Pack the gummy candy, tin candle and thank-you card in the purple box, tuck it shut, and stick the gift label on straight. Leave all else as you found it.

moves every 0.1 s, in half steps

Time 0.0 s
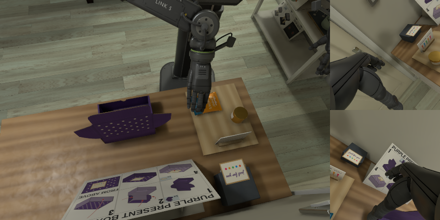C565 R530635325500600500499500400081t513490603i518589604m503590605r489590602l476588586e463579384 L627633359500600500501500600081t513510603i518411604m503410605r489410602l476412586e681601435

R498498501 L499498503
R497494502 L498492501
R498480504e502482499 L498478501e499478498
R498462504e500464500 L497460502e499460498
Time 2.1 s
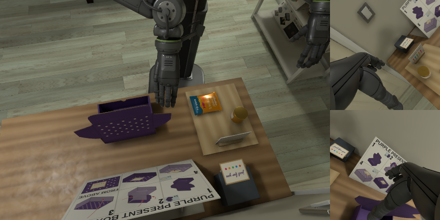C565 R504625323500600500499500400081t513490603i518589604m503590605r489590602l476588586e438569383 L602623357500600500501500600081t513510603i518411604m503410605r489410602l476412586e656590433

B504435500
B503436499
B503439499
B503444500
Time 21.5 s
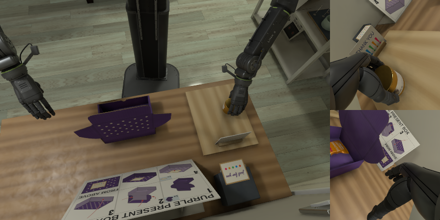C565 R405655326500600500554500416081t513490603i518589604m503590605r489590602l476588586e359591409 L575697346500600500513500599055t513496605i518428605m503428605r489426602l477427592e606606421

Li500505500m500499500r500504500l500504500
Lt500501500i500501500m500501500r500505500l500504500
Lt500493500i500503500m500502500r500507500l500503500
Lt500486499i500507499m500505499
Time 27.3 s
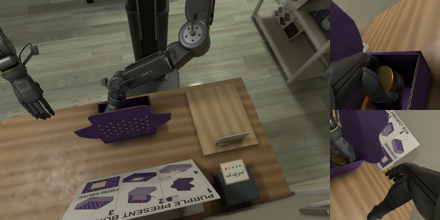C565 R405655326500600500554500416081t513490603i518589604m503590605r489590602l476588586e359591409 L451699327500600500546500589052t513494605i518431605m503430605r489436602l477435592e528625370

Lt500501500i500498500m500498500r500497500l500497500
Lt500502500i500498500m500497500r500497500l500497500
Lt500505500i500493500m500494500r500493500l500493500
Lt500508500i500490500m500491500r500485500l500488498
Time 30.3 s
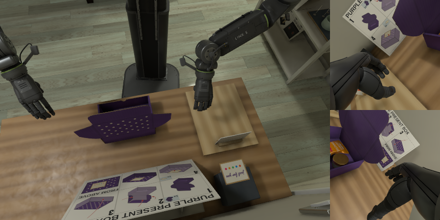C565 R405655326500600500554500416081t513490603i518589604m503590605r489590602l476588586e359591409 L537675337500600500500500600028t513481605i518440605m503441605r489440602l477438592e597604399

L620498445500480500500
L618498439500480500500
L609498430500482500500
L598500420499482498500e489494481
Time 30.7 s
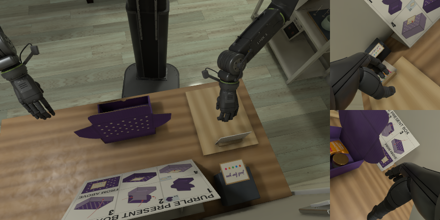C565 R405655326500600500554500416081t513490603i518589604m503590605r489590602l476588586e359591409 L558675326500600501488499599028t513481605i518440605m503441605r489440602l477438592e600602404

L584502406499480498500e475498459
L569504399499480498500e463502446
L544502426e467504452
L518502463497494499500
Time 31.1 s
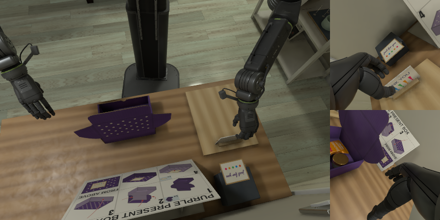C565 R405655325500600500554500416081t513490603i518589604m503590605r489590602l476588586e359591409 L571675310499600501477499597028t513481605i518440605m503441605r489440602l477438592e595602397

hold
hold
hold
hold
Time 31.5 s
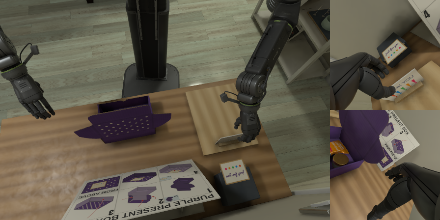C565 R405655326500600500554500416081t513490603i518589604m503590605r489590602l476588586e359591409 L571675309500600500477500597028t513481605i518440605m503441605r489440602l477438592e595602396

hold
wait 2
L499498503
hold
hold
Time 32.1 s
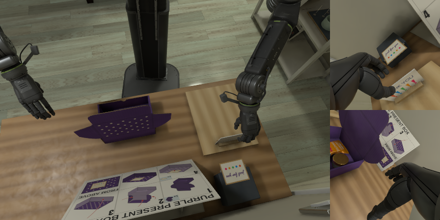C565 R405655326500600500554500416081t513490603i518589604m503590605r489590602l476588586e359591409 L571676309500600500477500597028t513481605i518440605m503441605r489440602l477438592e595602396

L498528504t500496500i500504500m500503500r500504500l500504500
L496554505t500495499i500502500m500501500
L497562507t500498500m500501500r500502500l500501500
L498546504t500498500r500501500l500501500
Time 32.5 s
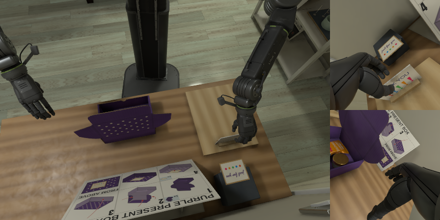C565 R405655326500600500554500416081t513490603i518589604m503590605r489590602l476588586e359591409 L571683309500600500477500597022t513477604i518442605m503442605r489444602l477442592e593606395

L499526503t500494499i500503500m500502500
Lt500499500i500501500m500500501
Lt500495499i500503500m500502500
Lt500501501m500502500r500503500l500502500
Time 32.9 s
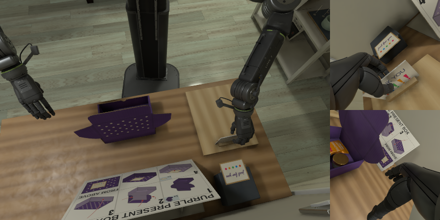C565 R405655326500600500554500416081t513490603i518589604m503590605r489590602l476588586e359591409 L571686309500600500477500597018t513474604i518444605m503443606r489444602l477442592e592607394

Lt500498500i500504500m500506499r500506500l500505500
Lt500498501i500504500m500505500
Lt500496500i500504500m500505500r500506500l500505500
Lt500496500i500505500m500504500r500506500l500505500
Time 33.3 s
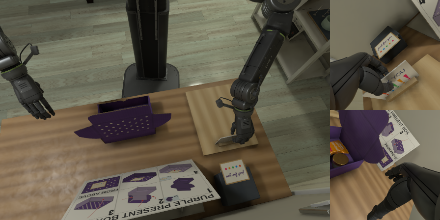C565 R405655325500600500554500416081t513490603i518589604m503590605r489590602l476588586e359591409 L571686309500600500477500597011t513472605i518449605m503449605r489450602l477447592e592607394

Lt500495500i500505500m500505500r500506500l500505500
Li500505500m500505500r500506500l500505500
Lt500496500i500505500m500505500l500505500
Lt500499500i500505500m500505500r500501499l500504500
